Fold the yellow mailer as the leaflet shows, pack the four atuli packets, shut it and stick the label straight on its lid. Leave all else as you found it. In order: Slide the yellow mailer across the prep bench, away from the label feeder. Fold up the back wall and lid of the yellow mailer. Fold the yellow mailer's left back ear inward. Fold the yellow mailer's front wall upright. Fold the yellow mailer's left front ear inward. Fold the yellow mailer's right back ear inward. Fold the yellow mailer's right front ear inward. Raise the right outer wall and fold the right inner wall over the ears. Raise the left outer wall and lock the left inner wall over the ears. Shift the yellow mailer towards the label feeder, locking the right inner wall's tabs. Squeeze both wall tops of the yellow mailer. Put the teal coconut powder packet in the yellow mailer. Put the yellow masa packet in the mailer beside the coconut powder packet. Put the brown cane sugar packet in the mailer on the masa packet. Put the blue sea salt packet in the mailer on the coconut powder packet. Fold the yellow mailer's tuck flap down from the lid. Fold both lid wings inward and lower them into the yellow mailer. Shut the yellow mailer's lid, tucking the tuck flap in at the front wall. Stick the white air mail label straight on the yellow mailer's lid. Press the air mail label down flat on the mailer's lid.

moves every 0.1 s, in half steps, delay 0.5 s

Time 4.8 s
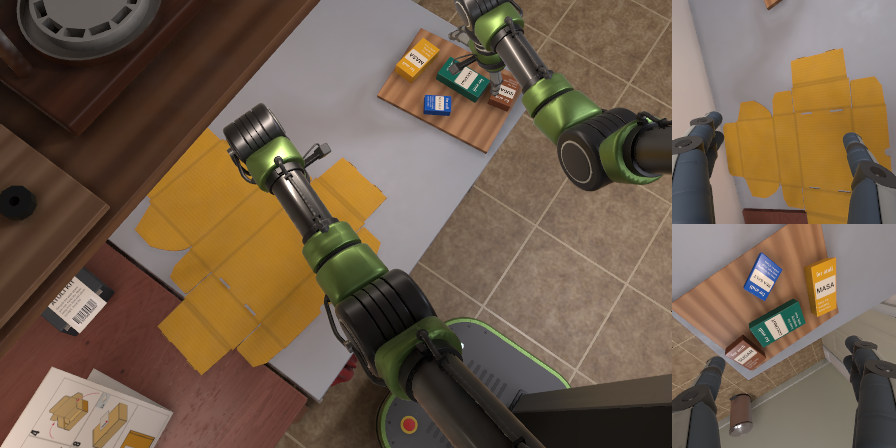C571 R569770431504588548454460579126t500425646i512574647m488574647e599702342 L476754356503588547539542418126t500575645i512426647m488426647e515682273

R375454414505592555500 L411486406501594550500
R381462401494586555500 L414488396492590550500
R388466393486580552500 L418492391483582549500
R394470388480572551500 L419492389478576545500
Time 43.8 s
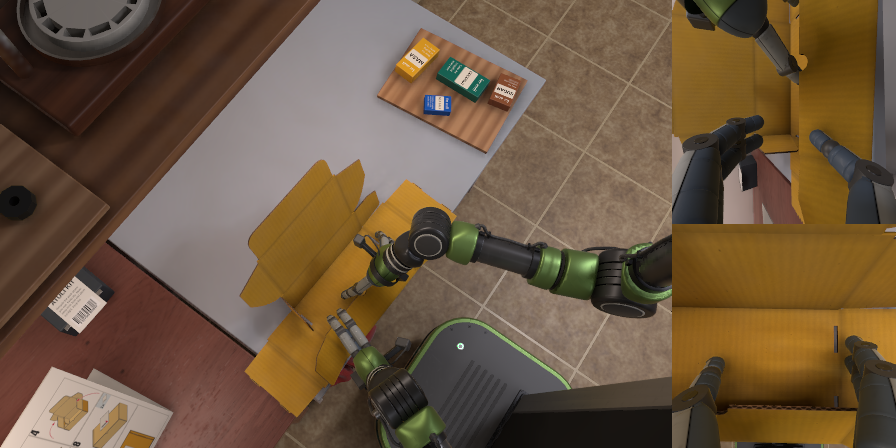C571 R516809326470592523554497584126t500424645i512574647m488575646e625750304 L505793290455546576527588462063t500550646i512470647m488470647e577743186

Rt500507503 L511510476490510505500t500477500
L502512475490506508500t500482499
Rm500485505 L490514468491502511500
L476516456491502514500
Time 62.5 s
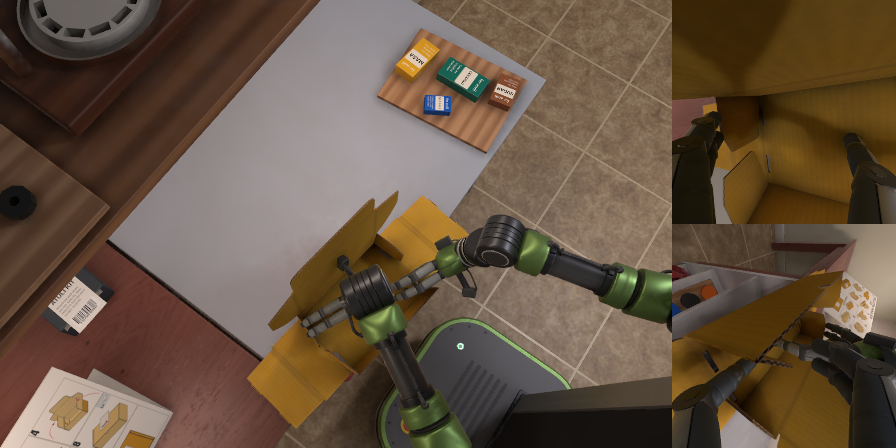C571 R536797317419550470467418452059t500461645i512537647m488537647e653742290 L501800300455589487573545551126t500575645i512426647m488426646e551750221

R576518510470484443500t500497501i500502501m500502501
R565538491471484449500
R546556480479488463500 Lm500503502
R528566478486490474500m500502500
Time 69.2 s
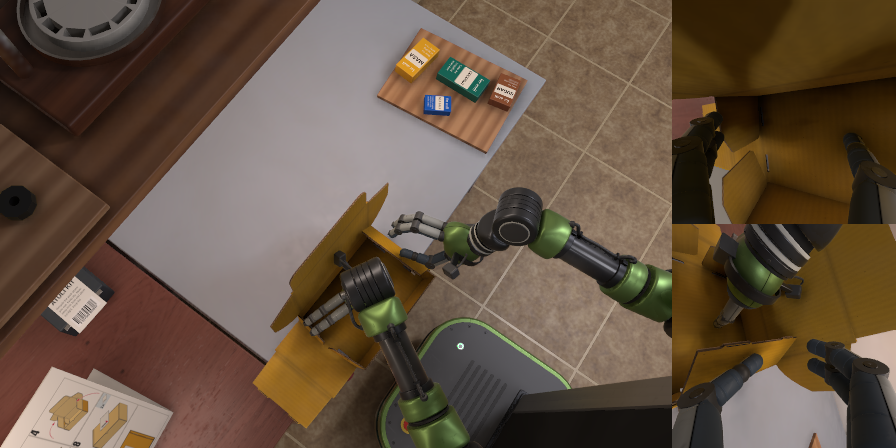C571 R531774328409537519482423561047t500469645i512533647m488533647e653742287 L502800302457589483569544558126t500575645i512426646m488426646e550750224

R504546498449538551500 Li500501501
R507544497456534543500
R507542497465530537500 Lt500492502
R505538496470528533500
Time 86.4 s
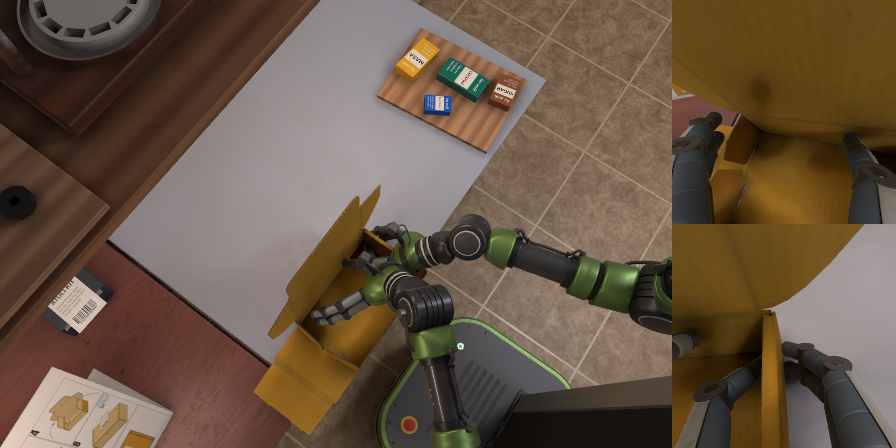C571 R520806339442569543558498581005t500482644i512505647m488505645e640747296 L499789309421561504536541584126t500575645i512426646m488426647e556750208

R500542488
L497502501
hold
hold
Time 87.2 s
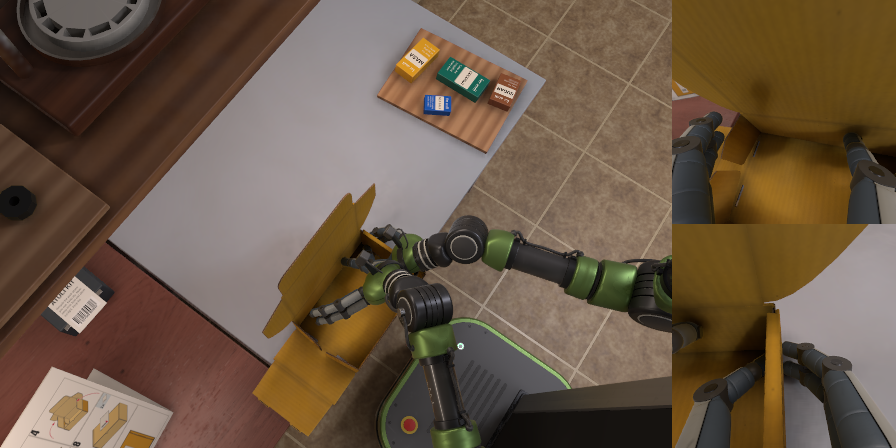C571 R520807338444570544557494582005t500482644i512505647m488504645e639747298 L500789309421561504536541584126t500575646i512426646m488426647e556750209

hold
L493502503
hold
Lt500499500
hold
Rt500506498m500496498 Lt500498500i500503500m500502500
R499534487t500512495i500487494m500492496 L504494493t500489500i500511500m500510500
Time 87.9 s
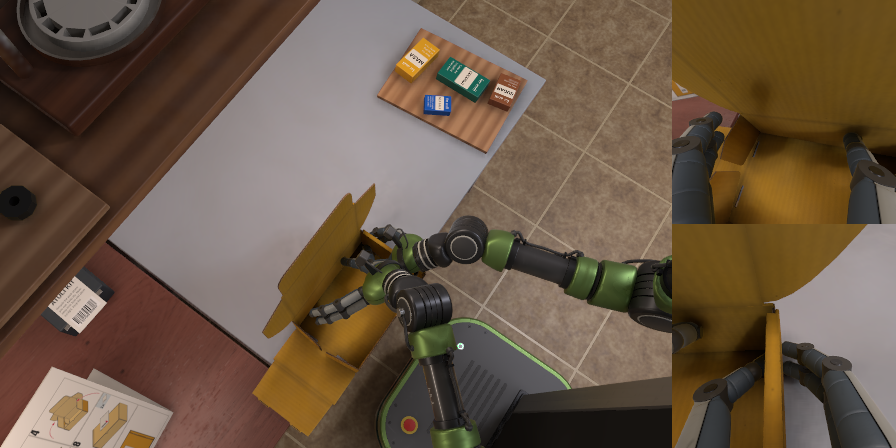C571 R520807338444570544557494582005t500482644i512505647m488504645e639748297 L499789309421561504536541584126t500576646i512426646m488426647e556750209

R497526486511500512500t500518492i500483491m500488494 L517480477499500497500t500487500i500513500m500512500
R496518488509500513500m500488494 L524460451492502490500t500488500i500512500m500511500
R496510488508502514500 L521440426485504483500t500489500i500512500m500511500
R495506490503504514500 L497432411475508484500t500488500i500512500m500511500
R495504492496502510500 L466436405468512494500t500488500i500512500m500511500
R498504499496502507500 L426452408458522511500t500489500i500512500m500511500
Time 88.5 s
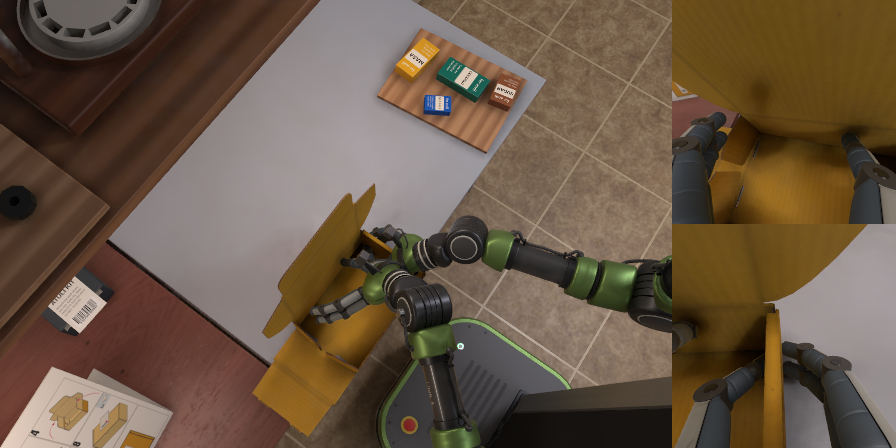C571 R520807338444570544557494582004t500483644i512505647m488504645e639748297 L500788309421561504536541584114t500567646i512436647m488435647e556750208

R505502508497502505500 L392472413448534526500t500488500i500512500m500511500
R514502516 L377494417440552528500t500488500i500512500m500511500
R521502523502504504500 L379514421432568521500t500488500i500511500m500511500
R520502520 L398530429434584508500t500495500i500505500m500510500
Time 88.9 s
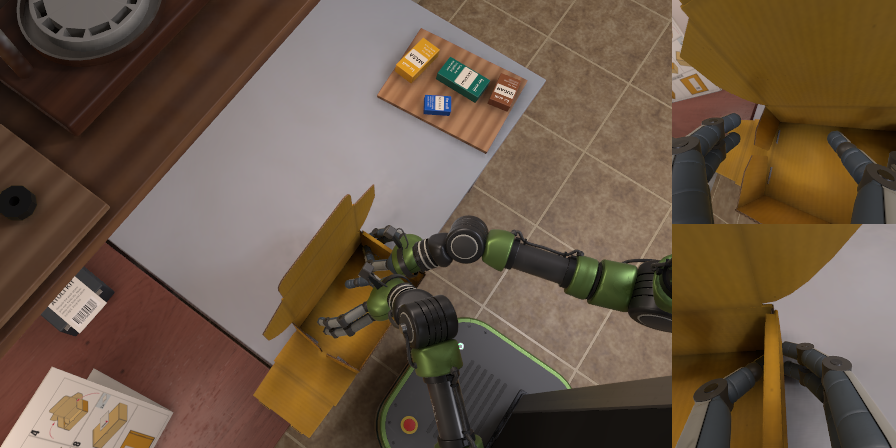C571 R520807338442570542557498582004t500483644i512504647m488504645e640748297 L501778296426567500543547577088t500553646i512449647m488447647e558749201

R515502514 L424540437437596495500t500495500i500504500m500505500
L450544445445604486500t500499500i500501500m500501500
R505502503 L471544449454608483500t500493499i500505499m500503499
L488542448462612481500t500499500i500501500m500501500
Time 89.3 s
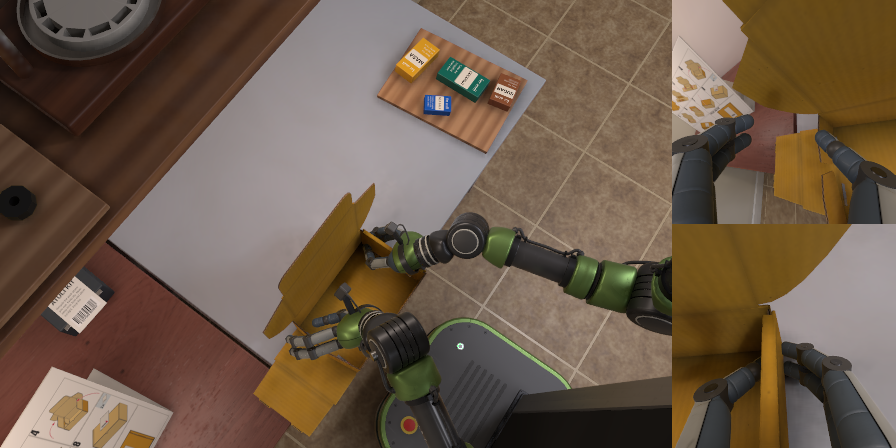C571 R521807340442571541558500581004t500483644i512504646m488504645e640747296 L482775282418557501551573546061t500540646i512463647m488460647e563749201

L503538443470614481500t500494499i500505500m500506499
L516540437477614481500t500501500i500499500m500501500
L528540430484614480500
L534544424493616481500i500498500
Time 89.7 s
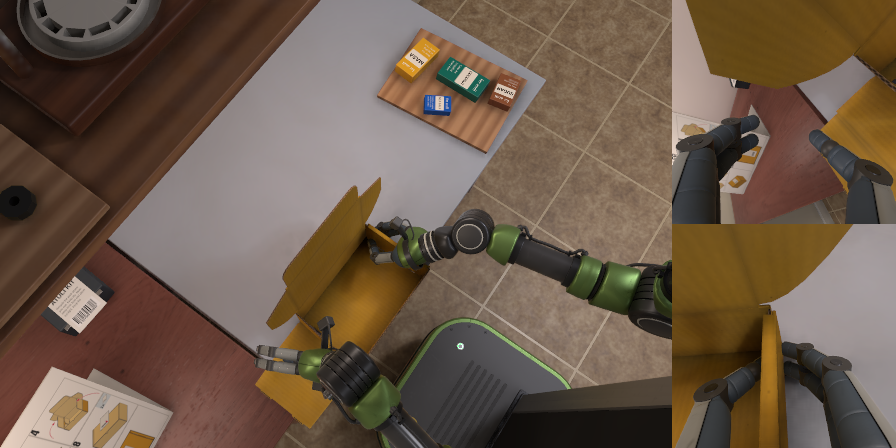C571 R523807342443571542559500581004t500483644i512504646m488504645e640747295 L472782273428564526563576487053t500536646i512466646m488465647e566749206

L539546420505616482500
L541546412519614486500
L542544408531612489500
L537536419534594495500
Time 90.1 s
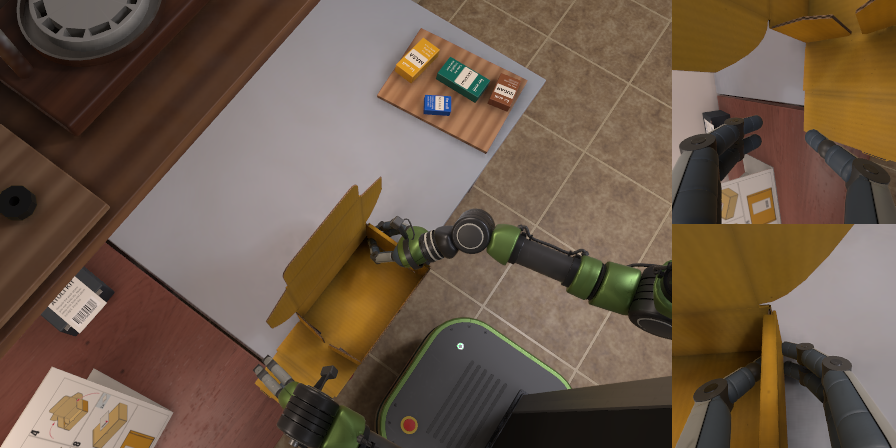C571 R523807342443571542559500581004t500483644i512504646m488504645e640747295 L474789263461576552547565440048t500533645i512468646m488468646e565750211

L527524439527568498500
L517514466518538502500
hold
L506502494
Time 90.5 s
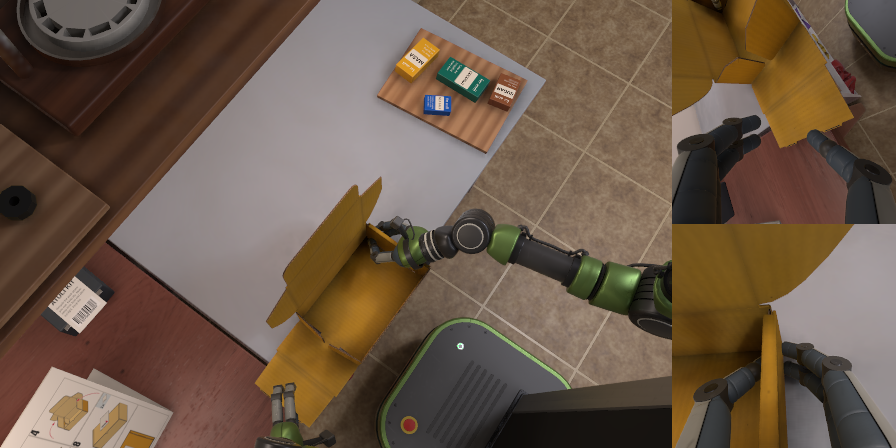C571 R523807342443571542559500581004t500483644i512504646m488504645e640747295 L482797248514570570503570429050t500534645i512467646m488467646e560750215

L504500498500502500500
hold
hold
L498524506
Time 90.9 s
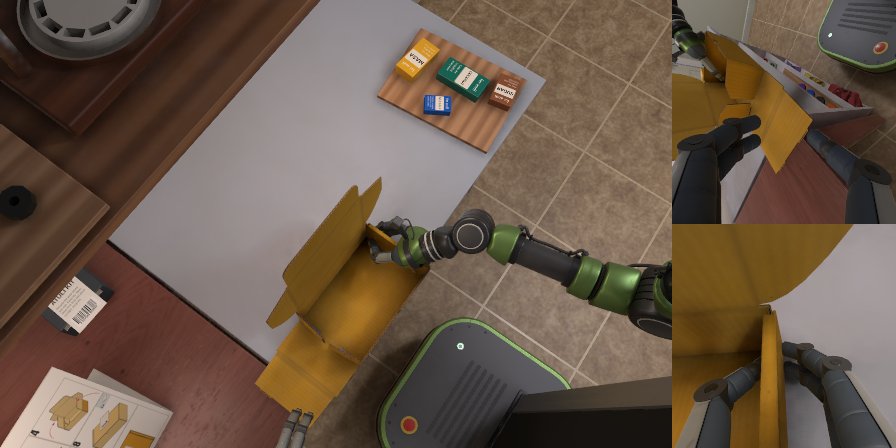C571 R523807342443571542559500581004t500483644i512504646m488504645e640747295 L484799243530563572488577437050t500534645i512467646m488467646e556750216

L498546511500502500500
L500558519
L506554525
L514538537
L522520544499500502500
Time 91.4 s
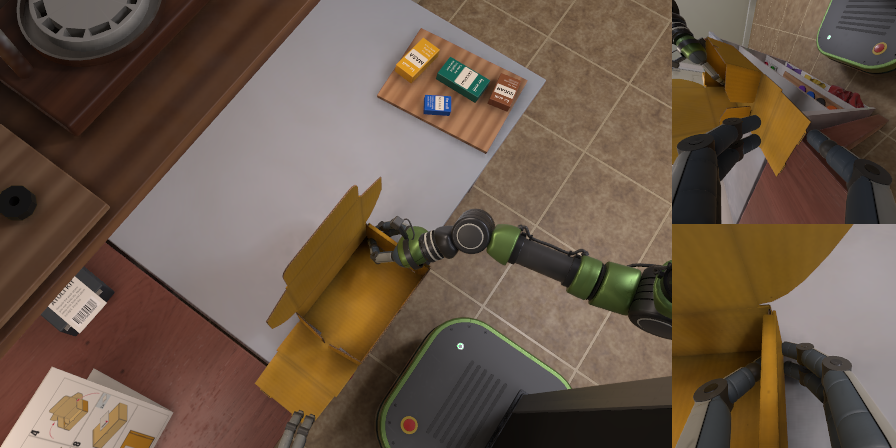C571 R523807342443571542559500581004t500483644i512504646m488504645e640747295 L485800242530563572488577437050t500534645i512467646m488467646e556750216

L524508541
Ri500484493m500487494 L520500532
L512498519
L505494510
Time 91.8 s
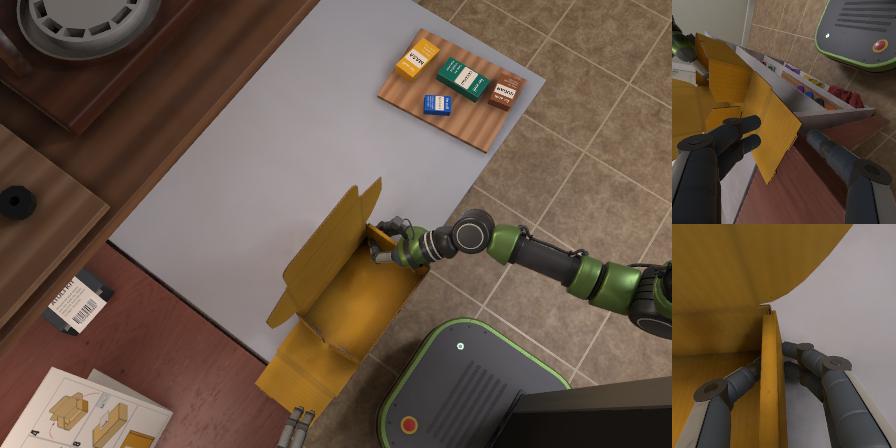C571 R523807342443571542559500581004t500483644i512504646m488504645e640747295 L485808245531563571487577438050t500534645i512467646m488467646e556750216

L503480507493496503500
L502462508485490505500
L505450510476486508500
L506444513472482511500
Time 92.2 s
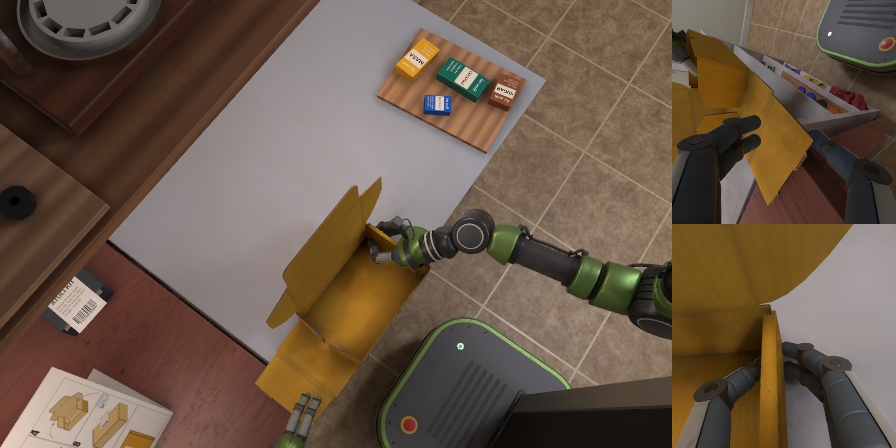C571 R523807342443571542559500581004t500483644i512504647m488504645e640747295 L488810252531563571487577437050t500534645i512467646m488467646e558750216

L508442517470478514500
L512438519472476518500
L516430527478472524500
L522422533483470530500
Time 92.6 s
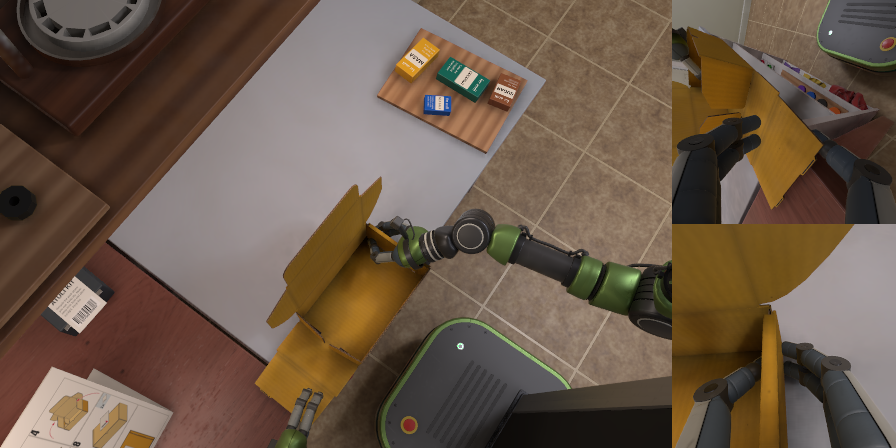C571 R523807342443570542559500581004t500483644i512504647m488504645e640747295 L488807253528567569487573433050t500534645i512467646m488467646e561750215

L525416542495466530500
L528416546507464526500t500499500
L528420553519462519500
L529426559527462513500t500498500
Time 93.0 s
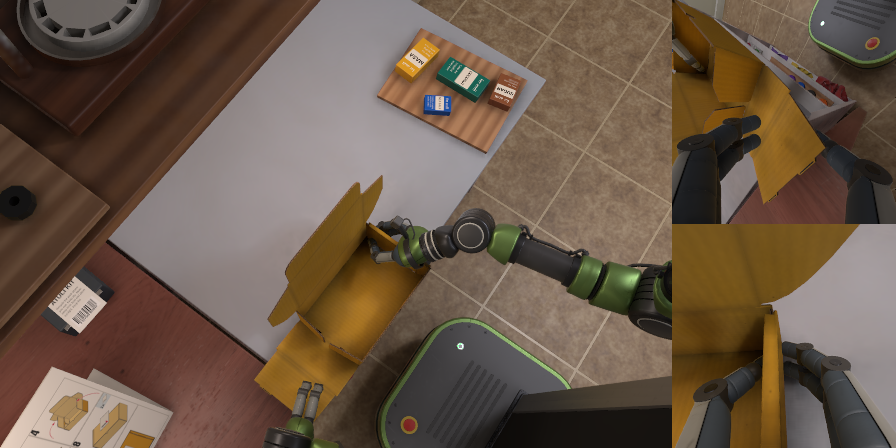C571 R523807342443570542559500581004t500483644i512504647m488504645e640747295 L489797256514580559491560421050t500535645i512467646m488467646e567749212

L531436567534460503500
L531444574542458493500
L530458580547456482500t500497500
L526470583551452476500
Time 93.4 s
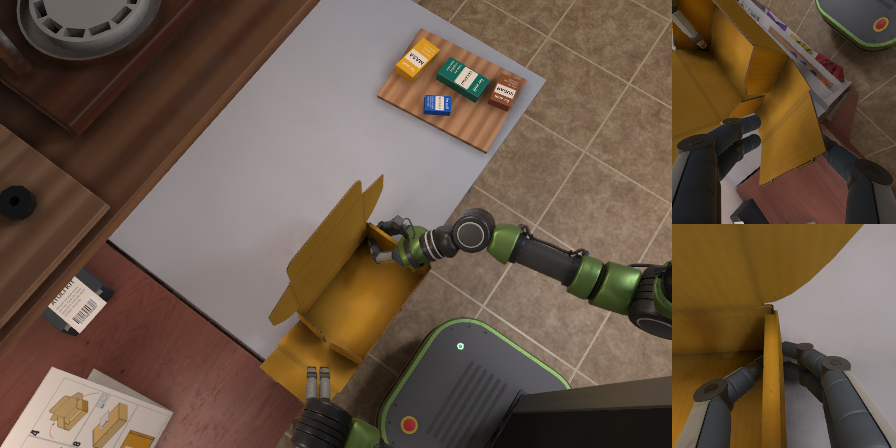C571 R523807342442570542559500581004t500483644i512504647m488504645e640747295 L493784262489582557497557418051t500535645i512467646m488467646e574748205

L520486577556450467500
L514500563560450462500
L509514546564452458500
L504522531568454456500
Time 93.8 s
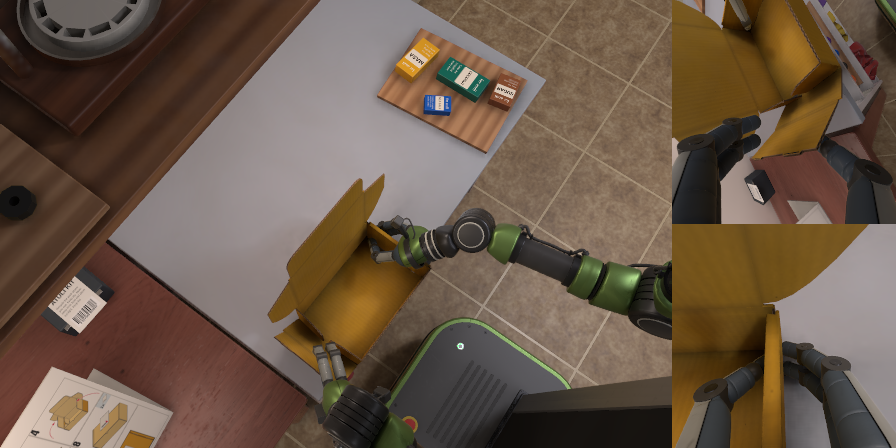C571 R523807342443570542559500581004t500483644i512504647m488504645e640747295 L498773275472568568517573434050t500535645i512467646m488467646e576746199

L503530518572456453500t500501500
L500534512575456453500t500502501
L498538506575458453500
L500542504573458452500t500503501
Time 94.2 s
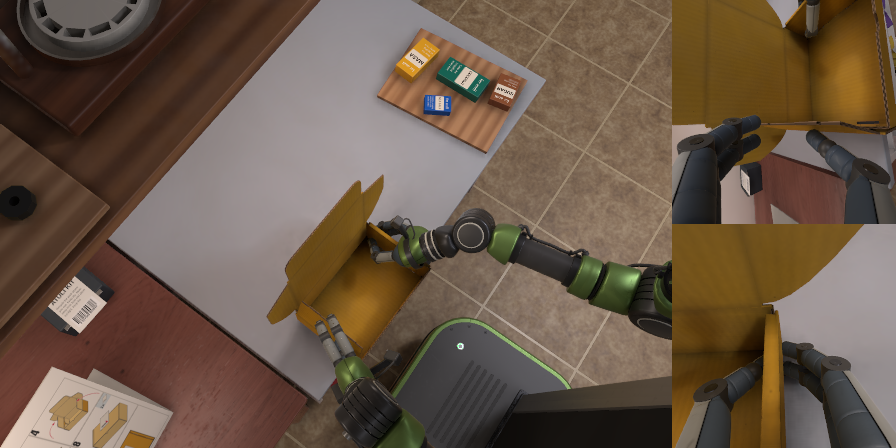C571 R523807342443570542559500581004t500483644i512504647m488504645e640747295 L500771286464553577543583463048t500533645i512467646m488467646e579745196

L499544502571460455500t500503500
L500546500570460457500t500503500
L498546499570458461500
L498546499567458465500t500502500
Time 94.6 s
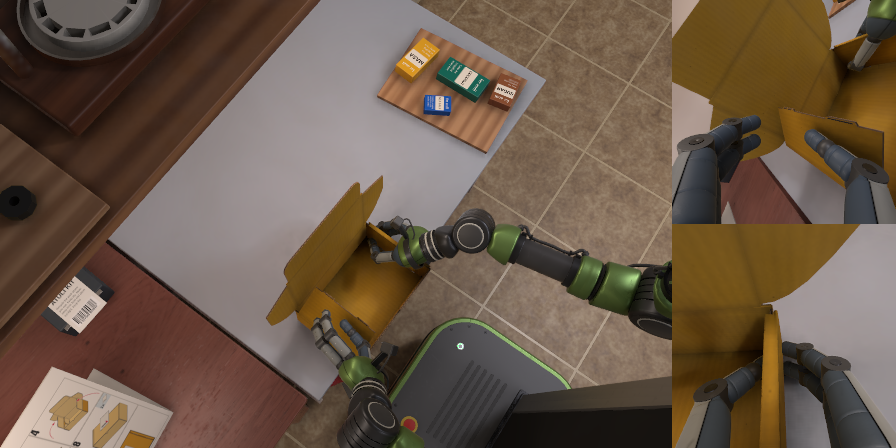C571 R523807342443570542559500581004t500483644i512504647m488504645e640747295 L500776290453528584569570515047t500532646i512467646m488467646e587742196

L498546499561458468500
L496546500550462470500
L492540502530472474500
L490532505511484479500
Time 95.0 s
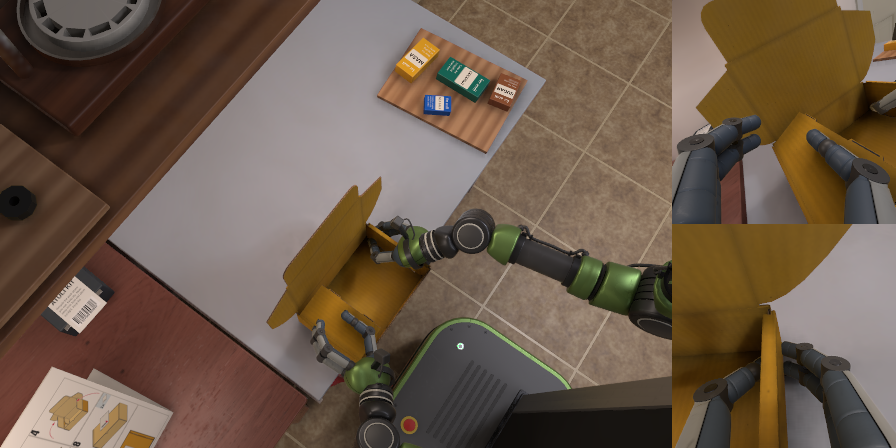C571 R523807342443570542559500581004t500483644i512504647m488504645e640747295 L500781290441511580576542550050t500534646i512467646m488467646e589741195

L490526508495494478500t500499499
L496526507484500476500
L498528506479504473500
L502530504476504471500t500496500i500504500m500503500
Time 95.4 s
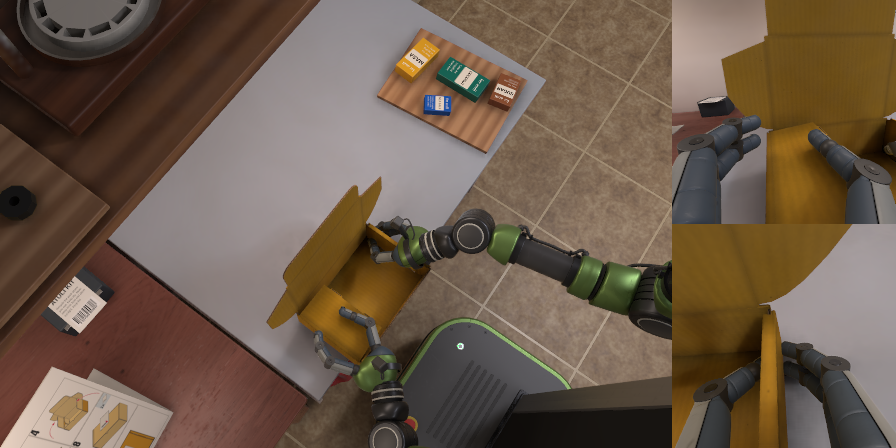C571 R523807342443570542559500581004t500483644i512504647m488504645e640747295 L499788290426499567567507574051t500536646i512467646m488467646e581742190

L503530502475504472500t500498500i500502500m500502500
L503528499477502473500t500495499i500505499m500505499
L502524497479500477500t500491499i500507499m500508499
L500520496483496482500t500489498i500509499m500509499
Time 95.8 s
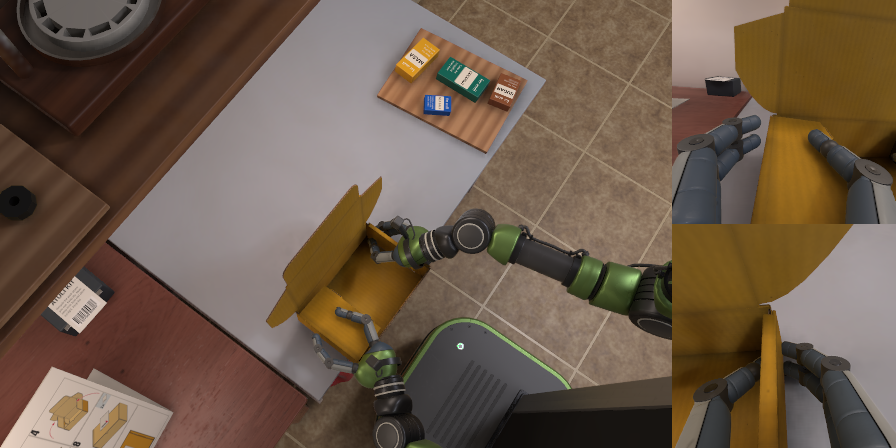C571 R523807342443570542559500581004t500483644i512504647m488504645e640747295 L498793290424510564564500577050t500535645i512467646m488467646e581742189

L499514494489494488500t500491498
L497510493494492494500t500491498i500509498m500509498
L499506494i500509498m500509498
Li500508499
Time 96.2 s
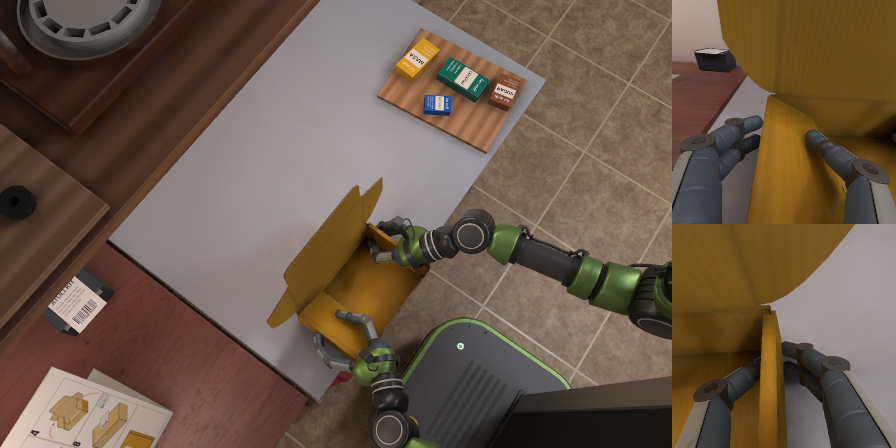C571 R523807342443570542559500581004t500483644i512504647m488504645e640747295 L498798291428530562565500576044t500531645i512470646m488470646e582742189

Li500506499m500506499
L501502498t500497500i500503500m500504500
Lt500499500i500502500m500502500
Lt500500501i500501500
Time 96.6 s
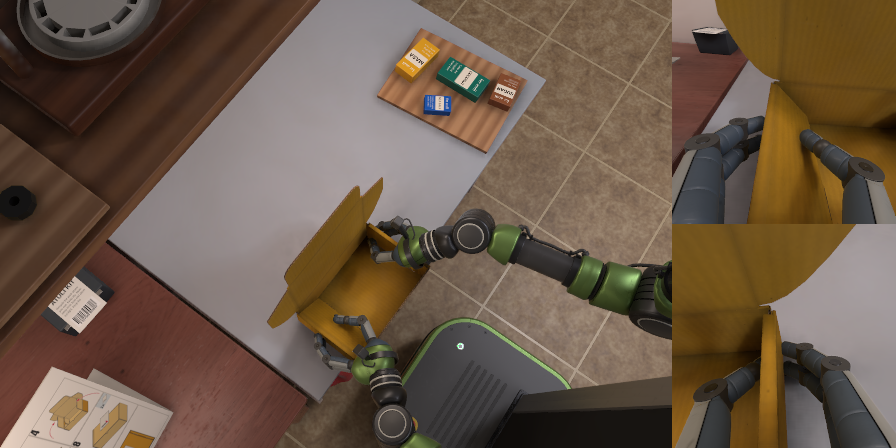C571 R523807342443570542559500581004t500483644i512504647m488504645e640747295 L498800290428539558563500578033t500525644i512475646m488475646e581742188

L498502499494500494500t500498499i500503499m500503499
L496502500484498480500t500497499m500504499
L488506504475496468500t500495499i500505499m500505499
L479514510470496462500
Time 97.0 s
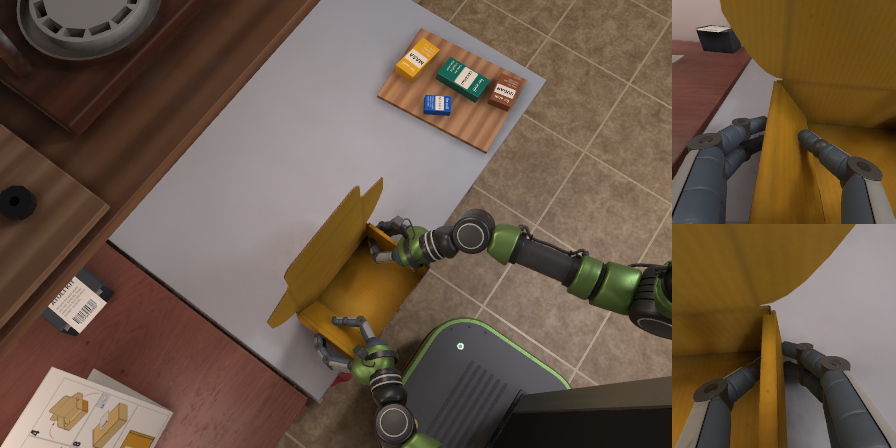C571 R523807342443570542559500581004t500483644i512504647m488504645e640747295 L498800289428540557562500579031t500524644i512476646m488476646e581742188

L472520515470498462500
L468524517472498466500t500498500m500505499
L469526516476498471500t500500501i500502500m500503499
L470526514478500474500t500501501i500501500m500501500
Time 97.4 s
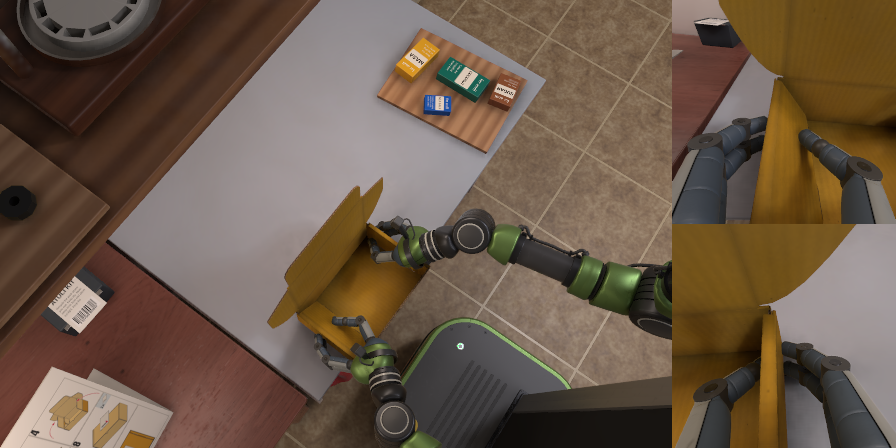C571 R523807342443570542559500581004t500483644i512504647m488504645e640747295 L497801290431549553561500579030t500524644i512477646m488477646e581742188

L472526515480500475500t500502501i500499501
L472524515480500475500m500499501
L475520513484500480500t500501500
Lt500501500i500499500m500498501
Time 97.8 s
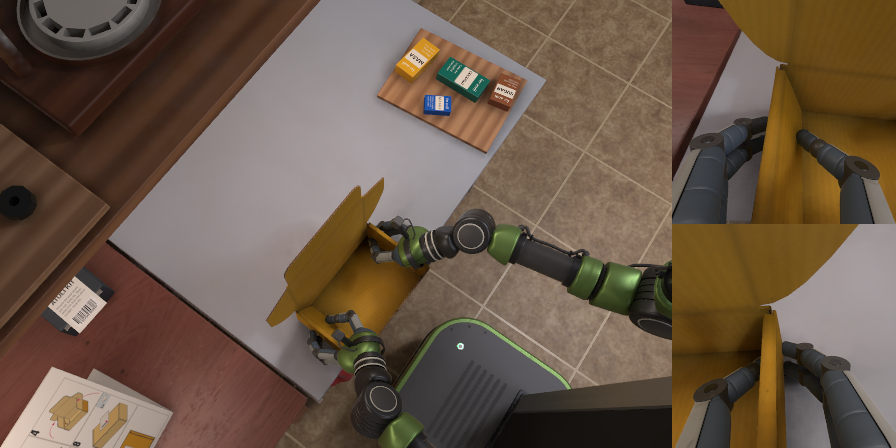C571 R523807342443570542559500581004t500483644i512504647m488504645e640747295 L494805292442569544560500580026t500522644i512478645m488478646e575746195

L492514502494500494500
Li500499500m500496502
L497512501t500499500m500496503
Lt500496499i500501500
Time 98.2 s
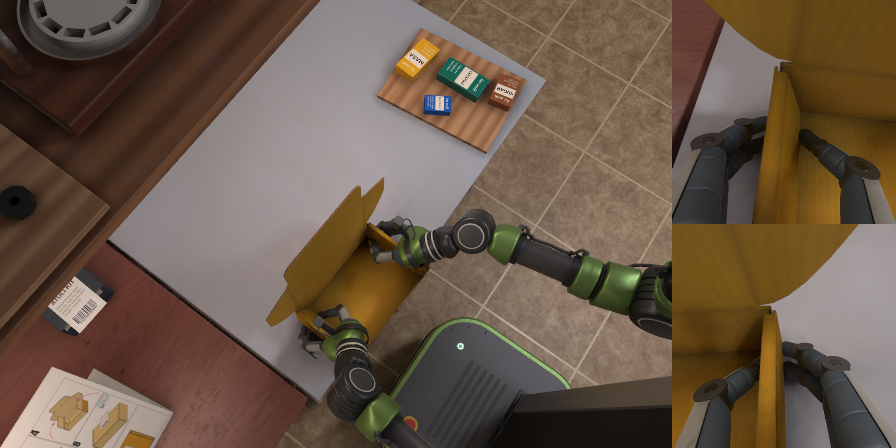C571 R523807342443570543559500581004t500483644i512504647m488504645e640747295 L490808294452580536560500580028t500524645i512477646m488480645e568748203

Lt500493498i500504499m500499502
L497508498t500485495i500510497m500505501
L496506495501500498500t500478491i500516494m500511498
L494502494t500477490i500515494m500514497
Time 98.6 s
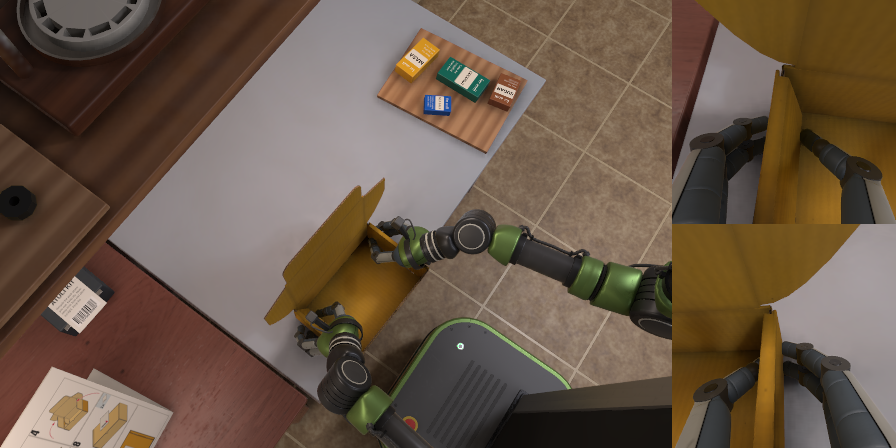C571 R523807342442570543559500581004t500483644i512504647m488503645e640747295 L489808295454582534560501580029t500525645i512477646m488481644e567749205

R499502497 L494500494i500514495m500515497
Lt500481492i500514496m500514497
Lt500485494i500513496m500514497
Rt500517493i500484491 Li500513496m500514497
Lt500490497i500514495m500515496
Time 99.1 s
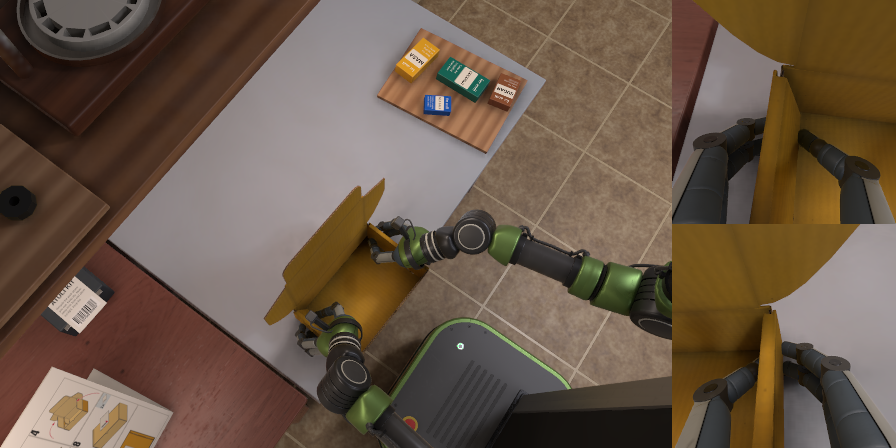C571 R523807342442570543559500581004t500483644i512504647m488503645e640747295 L488808294454582534560501580021t500520643i512482645m488482643e567749205

Lt500489496i500514495
Lt500488495i500515494m500515495
Lt500487494m500516494
Li500515493
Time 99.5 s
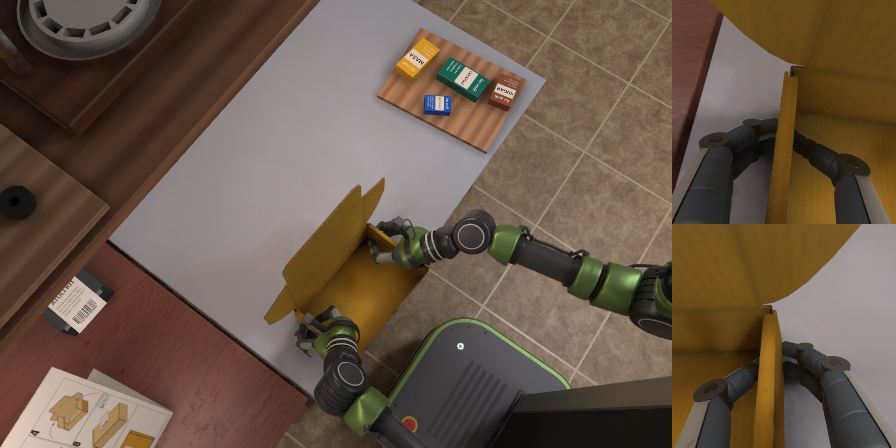C571 R523807342442570543559500581004t500483644i512504647m488503645e640747295 L488808294454582534560501580004t500509640i512488644m488487643e567749205

R499502494502500501500t500514495i500486493m500490495 L501498503503502507500t500491497i500511496m500511497
R498502492506502502500t500511496i500488494m500492496 L498494503505504518500t500494499i500509497m500509498
R498502489508504503500t500509497i500489495m500494497 L496492507507506526500t500496499i500508497m500507498
R498502489511506502500t500508497i500490495 L493490507509506531500t500498500i500508497m500506499
R499506487511506502500t500507498i500490496m500494498 L493492507510506530500t500499500i500508497m500508498
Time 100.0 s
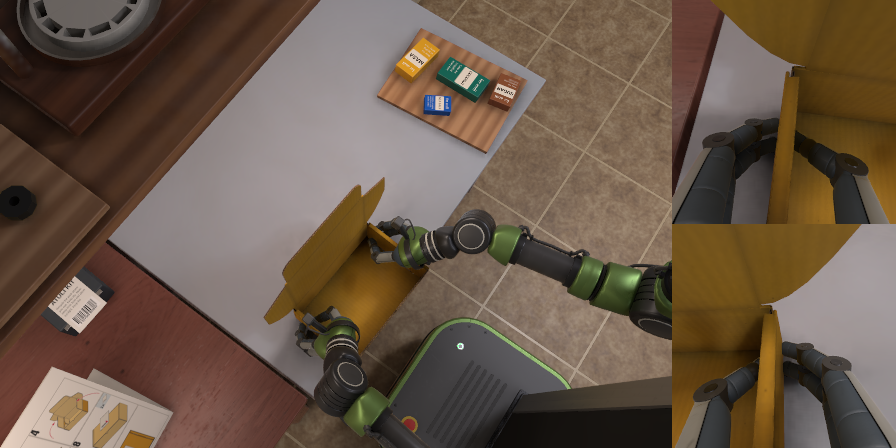C571 R523807342442570543559500581004t500483644i512504647m488503645e640747295 L488808294454582534560501580004t500509641i512489644m488488644e567749205

R499514487511506502500t500506498i500491496m500495498 L497498505510506525500t500500501i500507497m500507498
R499522490511504502500 L501508503509504520500t500501500
R499530490m500496498 L502514501508502514500t500501500
R499536490511502502500 L503522502506502509500t500501500
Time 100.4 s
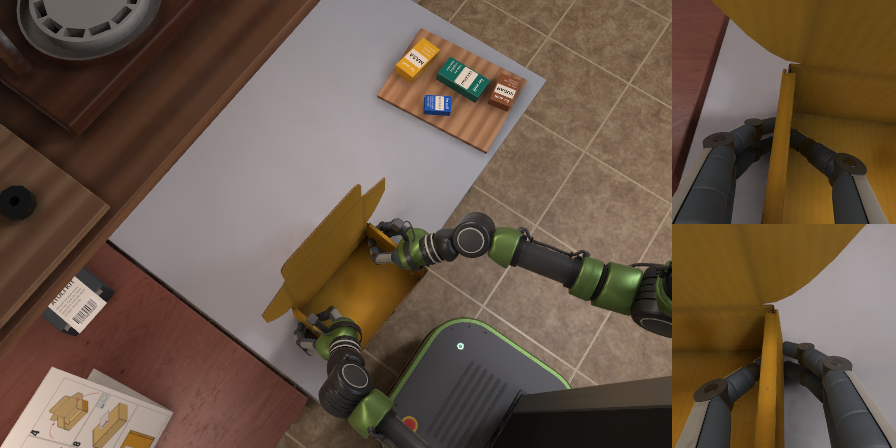C571 R523807342443568546561498579005t500483644i512505647m488504645e641747295 L487808294446576537562505578005t500510643i512487646m488487645e568748203

R499544490512502503500t500505498i500491496 L503526502506502506500t500498499i500505498m500505499
R499546490m500496499 L506530502506504506500
R500546493514502504500 Lt500498499
hold
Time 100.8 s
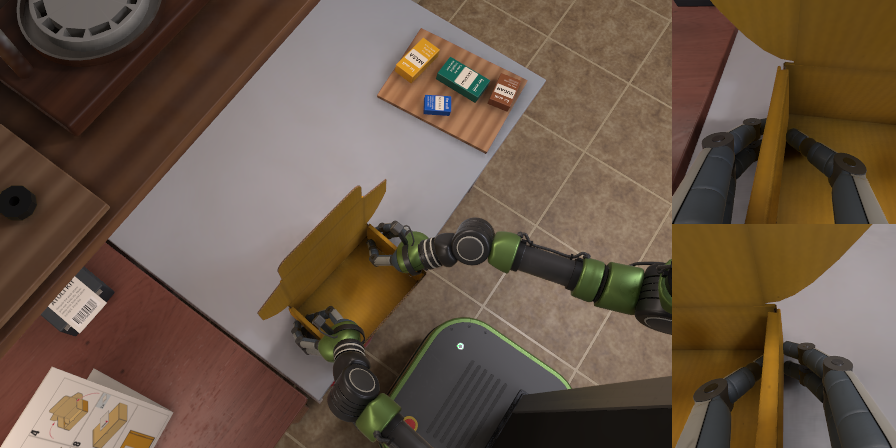C571 R523807341444568548562496578005t500483644i512506647m488504645e642747296 L486808295438567541562510578008t500511643i512486646m488486646e570748201

R493504503500500500500 L493504503501500498500
hold
R492500502
Lm500503500
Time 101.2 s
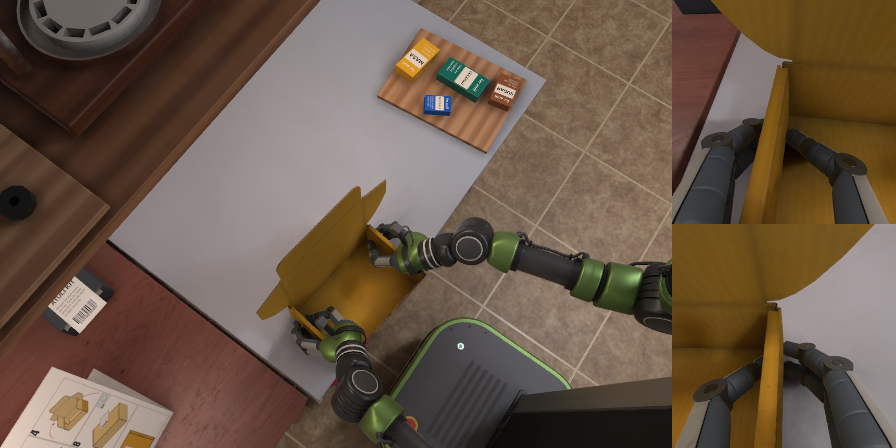C571 R523807341445569548562495579005t500482644i512505647m488504645e641747297 L485808295437566541562511578007t500510643i512485646m488486645e569748202

hold
Rt500503499i500495498m500498499 Lt500499500i500502499m500502500
R497500498t500501500i500499500m500499500 L502502501t500499500i500501500m500501500
R498498496502502501500t500499500i500501500m500501500 L500500500500502496500t500501500i500499500m500499500
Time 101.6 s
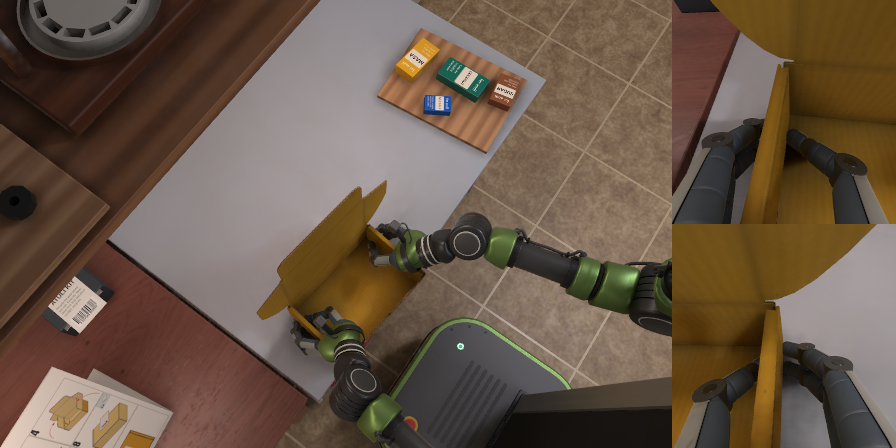C571 R522808341446571545561496579005t500482644i512505646m488504645e640748296 L485808295437567540562511578006t500510643i512486646m488487645e569748201

R497496493497506498500t500497500i500503500m500503500 L497498501499504487500t500503500i500497500m500498500
R495496490492512495500t500496500i500504500m500504500 L494496501498508477500t500505500i500496500m500496500
R494496487486516491500t500493500i500510499m500511500 L492494502496510469500
R496498488486514491500t500494501i500513500m500514501 L493494500494510468500t500503500m500498500
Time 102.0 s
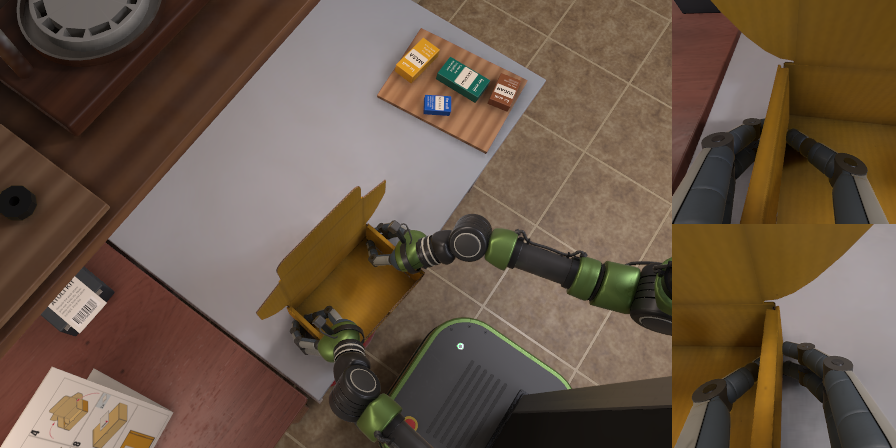C571 R522807341445570546561496579006t500482644i512506647m488504645e640747296 L485808295437566541562510578007t500510643i512485646m488487645e570748202

R498498492492510495500t500497501 Li500499499
Rt500501501 L498498499499504487500m500502499
Rt500504501 Lt500503501m500501500
Rm500502500 Li500499500
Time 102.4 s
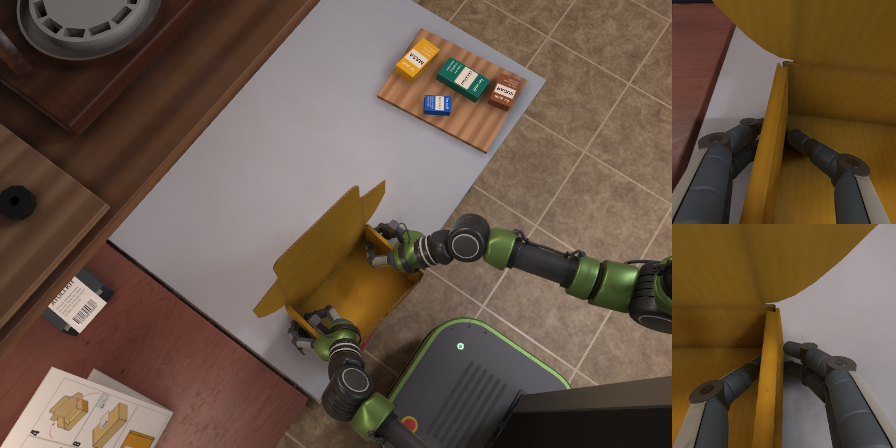C571 R522807340450574545565498576015t500477644i512510647m488508645e640747297 L484808295446573542565505576016t500514643i512481647m488481646e568749205

Lt500503501
R501500498
hold
L504500498
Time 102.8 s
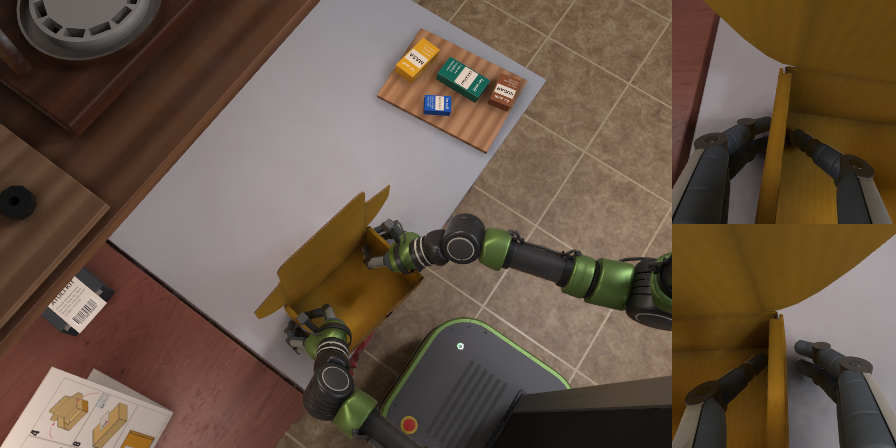C571 R522807339453577544568499574028t500475645i512521647m488520646e639748298 L483808296454578543568499573018t500516643i512480646m488481645e565749208

R504500498 L507498497
hold
hold
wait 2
R502498497502502501500t500505500i500494500m500496500 L498500499501502503500t500498502i500504501m500503501
